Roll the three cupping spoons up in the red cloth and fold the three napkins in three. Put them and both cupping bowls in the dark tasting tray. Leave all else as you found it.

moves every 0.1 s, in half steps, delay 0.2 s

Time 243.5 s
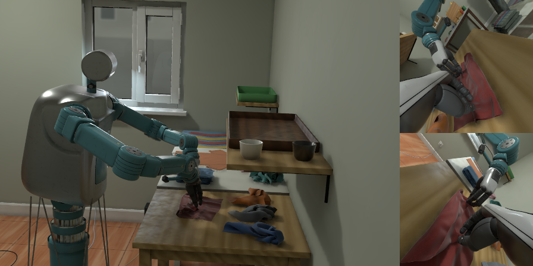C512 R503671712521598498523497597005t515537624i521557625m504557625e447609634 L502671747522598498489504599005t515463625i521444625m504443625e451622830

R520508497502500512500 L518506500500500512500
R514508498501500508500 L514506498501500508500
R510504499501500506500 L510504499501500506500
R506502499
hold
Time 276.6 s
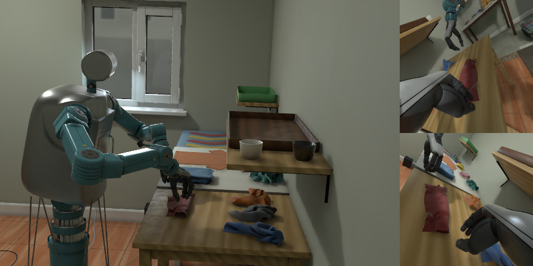C512 R488653682507599507568490572019t515530625i521564626m504564625e418607609 L467661760503600495448505585005t515463625i521443625m504443625e428628849

L500500500
hold
R500500502500504500500t500496500i500505500m500505500 L504498499500496500500t500505500i500495500m500495500
R501502506498510502500t500490500i500510500m500510500 L510498497500490500500t500511500i500489500m500489500
R501504510498516502500t500485500i500515500m500515500e509500505 L517496494502482502500t500515500i500485500m500485500
R502506514498520502500t500483500i500517500m500517500 L523496493502476502500t500517500i500483500m500483500
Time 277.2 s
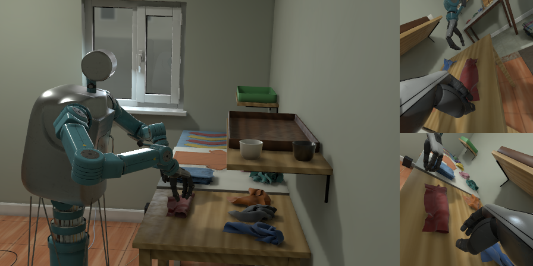C512 R488653682507599507569490572021t515529625i521565626m504565625e418607609 L468661760503600495446505584008t515464625i521442625m504442625e428629849

R500508516498524502500t500487500 L529494490502472500500t500518500i500482500m500483500
R499510518499524504500 L531496490502470500500t500516500i500485500m500485500
R500510518499526504500 L531496490502470502500
R501510520496526503500 L529498490502470502500
R501512520496526503500 L531498490502468500500
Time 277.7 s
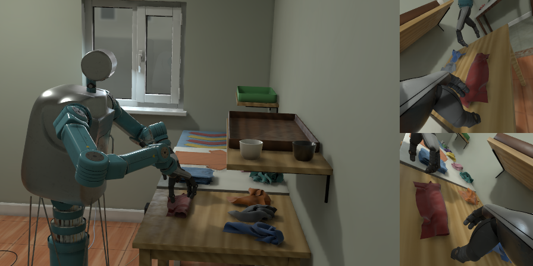C512 R488655685506600505580492560060t515509625i521584626m504585625e421609612 L473660758502600497431504573053t515487625i521419626m504419625e432632842

R500512518498526502500 L531500490502468500500
R501514520499526504500 L533502489502470500500
R501514522499528504500 L535504489500470502500
R501516524498530502500 L539508489500470502500
R502518526498530502500 L541512488500470500500e521508461
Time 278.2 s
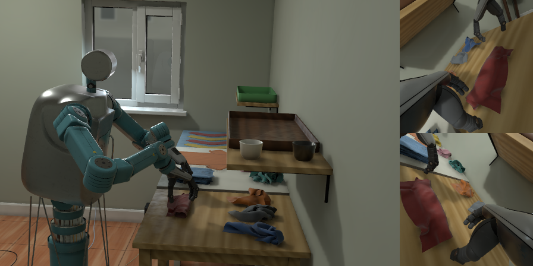C512 R488658691503600502593496537063t515508625i521585626m504585625e426615618 L482660755502600499412502548067t515494625i521413626m504412625e437637832

R499522524499530504500 L535518489502470500500e517508463
R500524518499530504500 L529522492502470500500
R500526512498524502500 L517524494500476500500
R501530506498516500500 L508530497500484500500
R500530502500510500500e499510508 L502530500500490500500
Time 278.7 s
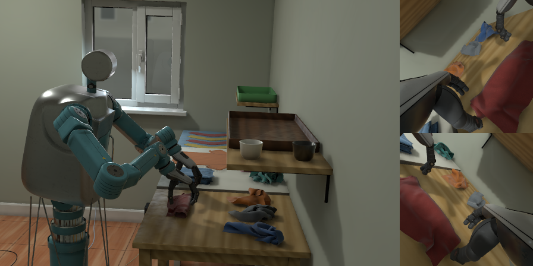C512 R488663696500600500599500513063t515508625i521585626m504585625e432623627 L491663753500600500403500525067t515494625i521413626m504412625e441639822

R500526500500506500500 L500526500500494500500
R500518498 L498518500
R500510500 L500510500
hold
hold
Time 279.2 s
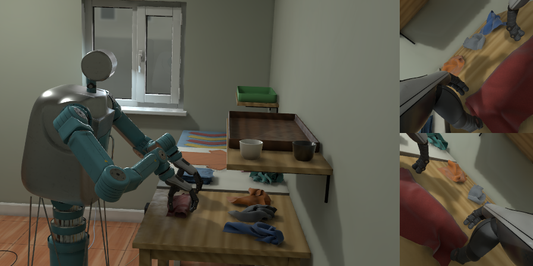C512 R488670697500600500600500501063t515508625i521585626m504585625e433627630 L492670752500600500401500513067t515494625i521413626m504412625e439642820

hold
hold
R500504500 L500504500500494500500
R500508500 L500508498500490500500
R500512500 L499512496500488500500
R500512500 L500512498500486500500
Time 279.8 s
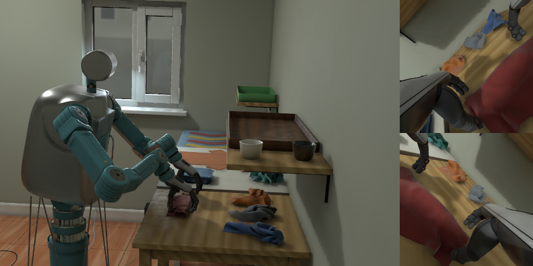C512 R488671697500600500600500501063t515508625i521585626m504585625e432627630 L492671752500600500401500511067t515494625i521413626m504412625e438642819

R500512500 L498512498500486500500
R500512502 L499512496500486500500
R500512502 L499512496500488500500
R500510500 L500508498500492500500
L500504500500496500500
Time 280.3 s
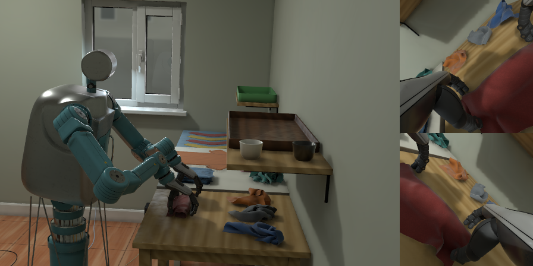C512 R488674698500600500600500501063t515508625i521585626m504585625e432628631 L492674751500600500400500500067t515494625i521413626m504412625e437645816

hold
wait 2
Rt500504500i500497500m500495500 Lt500496500i500505500m500505500
hold
Rm500495500 Lm500505500
Rt500503500i500497500m500495500 Lt500497500i500505500m500505500
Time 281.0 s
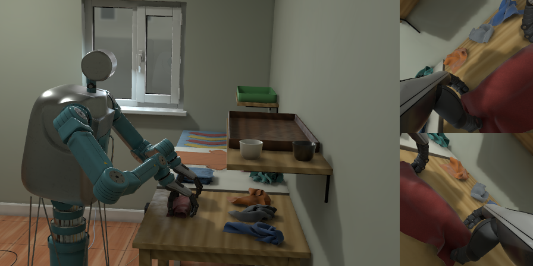C512 R488675698500600500600500501061t515508625i521585626m504584625e431629631 L492675751500600500400500496065t515494625i521414626m504414625e437645814

Rt500504500i500496500m500495500 Lt500497500i500505500m500505500
Ri500496500m500495500 Lt500497500i500505500m500505500
Rt500504500i500495500m500495500 Lt500497500i500505500m500505500
Rt500504500i500494500m500495500 Lt500496500i500505500m500505500
Rt500504500i500493500m500495500 Lt500496500i500506500m500505500
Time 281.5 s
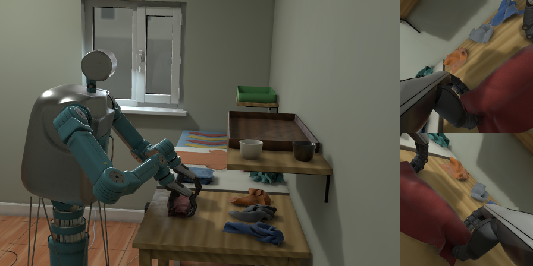C512 R488675697500600500600500501050t515513625i521580626m504577625e431629631 L492675751500600500400500496053t515489625i521421626m504421625e437645814

Rt500505500i500493500m500495500 Lt500496500i500506500m500505500
Rt500505500i500493500m500495500 Lt500495500i500506500m500505500
Rt500505500i500493500m500495500 Lt500495500i500506500m500505500
Rt500506500i500492500m500495500 Lt500494500i500506500m500505500
Rt500506500i500492500m500495500 Lt500494500i500506500m500505500
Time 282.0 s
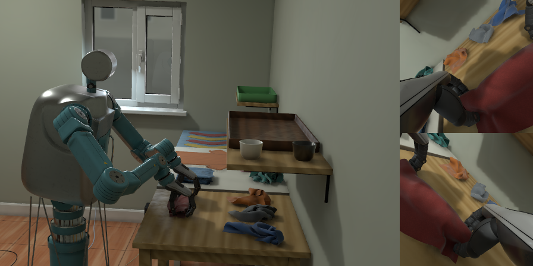C512 R488675697500600500600500501033t515520625i521569626m504568625e431629631 L492675751500600500400500496038t515483625i521431626m504430625e437645814

Rt500506500i500492500m500495500 Lt500494500i500506500m500505500
Rt500506500i500492499m500495500 Lt500494500i500506500m500505500
Rt500506500i500492499m500495500 Lt500494500i500506500m500505500
Rt500507499i500493499m500494499 Lt500493500i500507500m500505500
Rt500507500i500494500m500494500 Lt500493500i500507500m500505500
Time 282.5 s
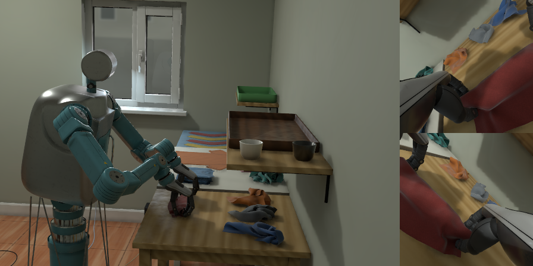C512 R488675698500600500600500501015t516529625i521557626m504560626e431629631 L492675751500600500400500496021t515475625i521440626m504438625e437645814

Rt500506500i500494499m500495500 Lt500493500i500508499m500505500
Rt500506500i500495499m500495500 Lt500493499i500509498m500505500
Rt500507500m500494500 Lt500492499m500506500
Rt500508499m500495500 Lt500492499m500506499
Rt500509497i499494498m500498499 Lt500496500m500506500
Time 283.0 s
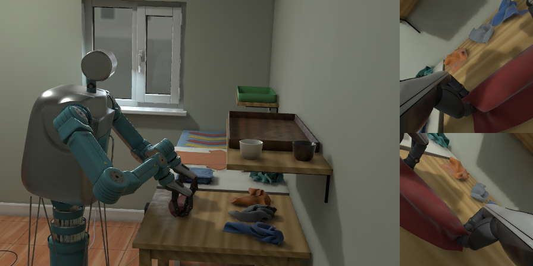C512 R488675698500600500600500501000t515536625i522550626m504552625e431629631 L492675751500600500400500496005t515466625i522448626m504445626e437645814

Rt501519493i498487495m501495497 Lt501492498i499506498m500502499
Rt503528488i497481491m501492495 Lt502481494i498513495m500506497
Rt503531486i496480490m501491495 Lt503471488i497518491m501509494
Lt504469487i497519491m501510495
Rt504530487 Lt504470487
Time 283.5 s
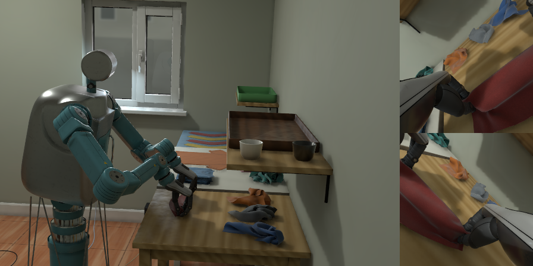C512 R488675697500600500600500501000t515538625i523549625m504548625e431629631 L492675751500600500400500496000t515464625i522451625m504450626e437645814

hold
hold
hold
hold
hold
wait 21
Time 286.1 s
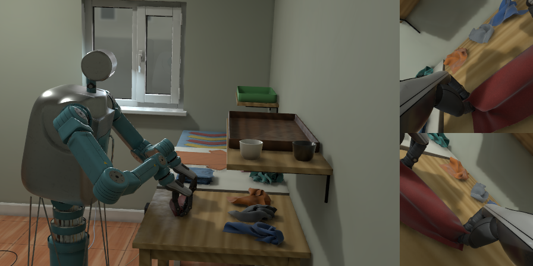C512 R488675698500600500600500501000t515539625i522550626m505548625e431629631 L492675751500600500400500496000t514464625i521451625m505451625e437645814

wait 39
R500496500500500498500 L500496500502500498500
R498492500501502496500 L500492500501502496500
R498486502501502494500 L500488498499504494500
R498484502499502494500 L500484498499504492500
R500484502499500492500 L500484500499502492500
R500484502501500492500 L500484500501502494500
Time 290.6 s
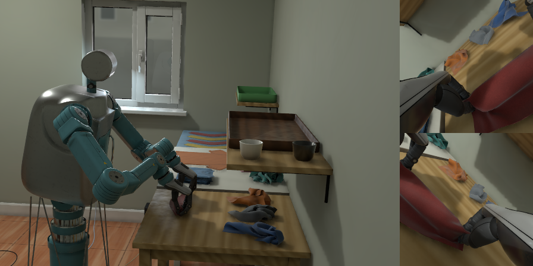C512 R488673698502600500600498500000t515539625i522550626m505548625e431629630 L492673751502600500400502497000t514464625i521451625m505451625e437645815

R498486500501502494500 L498484498501504494500
R498484500499502494500 L498484498501504494500
R500488500 L498488498499502494500
R500490502499500496500 L500490500499502496500
hold
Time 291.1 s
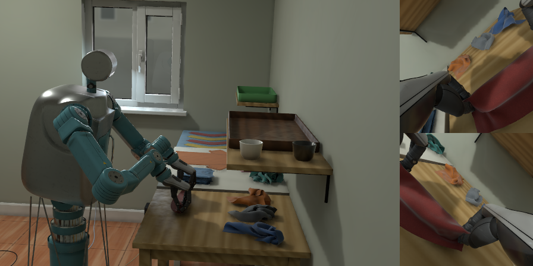C512 R488670698508600500600492499000t515539625i522550625m505548625e431628630 L492669751508600500400508500000t514464625i521451625m505451625e437645816

hold
hold
hold
hold
hold
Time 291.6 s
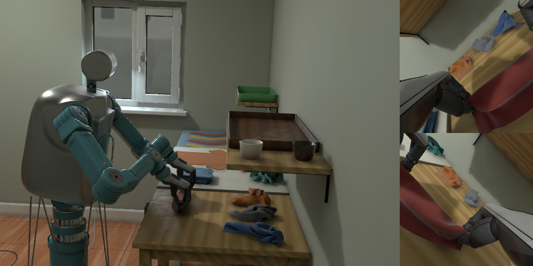C512 R488668698510599500599490499000t515539625i522550625m505548625e431628630 L492668751510599500401510501000t514464625i521451625m505451625e437644816

hold
hold
hold
hold
hold
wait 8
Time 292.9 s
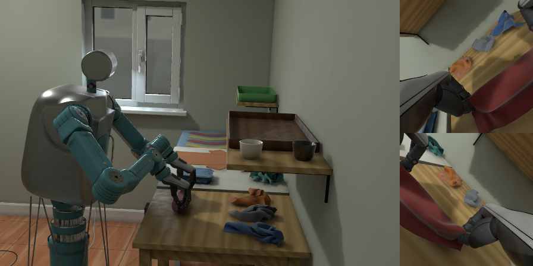C512 R488668698510599500599490499000t515539625i522550625m505548625e431628630 L492668751510599500401510501000t514464625i521451625m505451625e437644816

hold
hold
hold
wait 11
R500496502501500496500 L498496502499500496500
R499490506501500492500 L499490506499502492500
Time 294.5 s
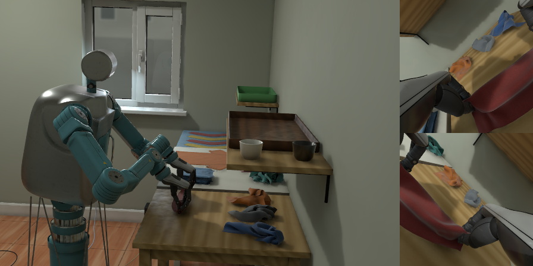C512 R488668698510599500599490499000t515539625i522550626m505548625e431628630 L492668751510599500401510501000t514464625i521452625m505451625e437644816

R498486512500500488500 L498486512500502486500e497494523
R498484516500502484500 L498484516500502484500
R496484517500502482500 L496484517500504482500
R495484519499502480500 L494484517499504480500
R495486521499502480500e502510512 L493486519499504480500
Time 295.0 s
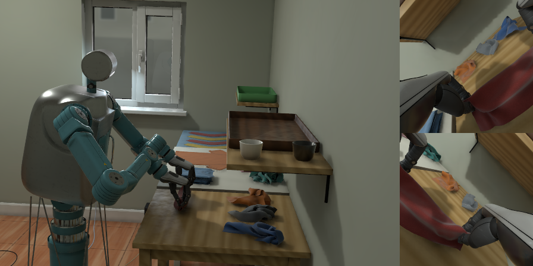C512 R488665701520598500598480498000t515539625i522550625m505548625e431630631 L492665753520598500402520502000t514464625i521451625m505451625e436644820

R495490521499500480500e502510512 L493490521499504480500
R495494521499500478500e498514514 L493494521499504480500
R493500521499500478500 L493500521499502480500
R493502523499500480500 L491502525499500478500
R491502525499500480500 L490504528499500478500
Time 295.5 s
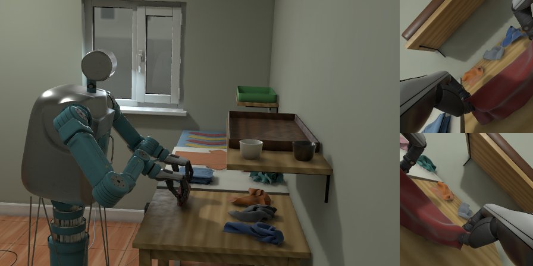C512 R487662706538592499592462498000t515539625i522550625m505548625e430633635 L491662758538592498408538506000t514463625i521451625m505451625e431643829

R488502528499500480500 L490502528499500480500
R485502526501500478500 L487502526497500480500
R485506522501500478500 L485504522497500480500
R484506518499500480500 L484506518499500480500
R484506512500500482500 L484506512499500480500
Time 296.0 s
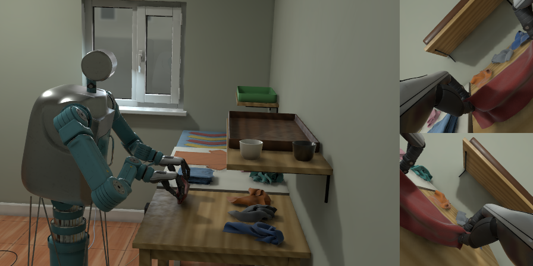C512 R485662712553585499585447498000t515539625i522549625m505548625e428639640 L489662765553585497416553505000t514463625i521451625m505451625e422642838

R481508507500500484500e491510507 L481508507500500482500
R476514503500500486500e490510503 L476514503500500486500
R474518502501500490500 L474518502499500490500
R470522502499500492500 L470522502499500492500e480502505
R470524502499500492500 L470522502499500492500
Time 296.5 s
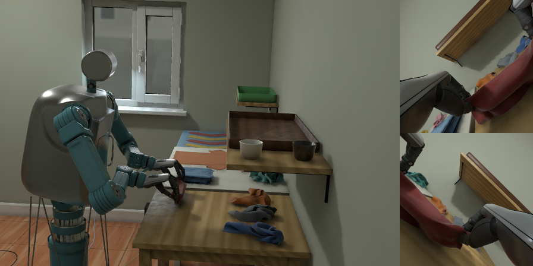C512 R480665715567574499574433498000t515539625i522549625m505548625e425643643 L484665768567574496426567505000t514463625i521451625m505451625e414643842

R472522502 L470522502
R472518502500500500500 L472520502500500500500
R476514501501500504500 L476516501501500504500
R478514501 L480512501501500504500
R482512500501500504500 L482510500501500504500
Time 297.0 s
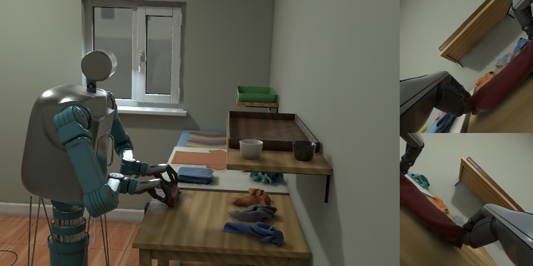C512 R473670716570572498572430498000t515539625i522549625m505548625e420646643 L477670768570572496428570505000t514463625i521452625m505451625e409644843

R484508500499500504500 L484508500501500504500
R486506500 L486506502501500504500
R490506501500500502500 L488506502
R494504501
hold
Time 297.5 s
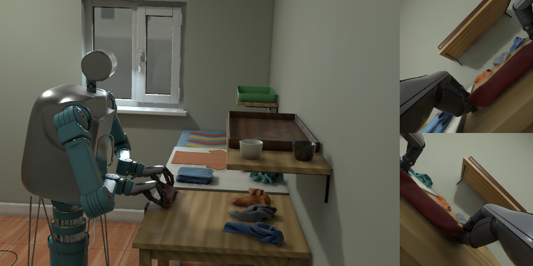C512 R469672716567574498574433499000t515539625i522549625m505548625e418648643 L472672768567574496426567505000t514463625i521451625m505451625e406644843

hold
hold
hold
hold
hold
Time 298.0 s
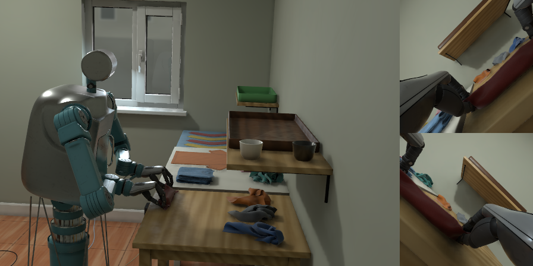C512 R468673716567574499574433498000t515539625i522549625m505548625e417648644 L472672768567574496426567505000t514463625i521451625m505451625e405644843

hold
R500498500501500504500i497481491m500492495 L500500500501500504500m500508495
R500498500501500506500t502519492i498490495m500499498 L500498500501500506500t503480492i499510495m500501497
R500498498499500508500t501500498i500509501m500512500 L500496500501500506500t502498498i500492500m499488500
R500498498499500508500t501487499i500517500m500515500 L500496500501500506500t502512499i500481500m500485500
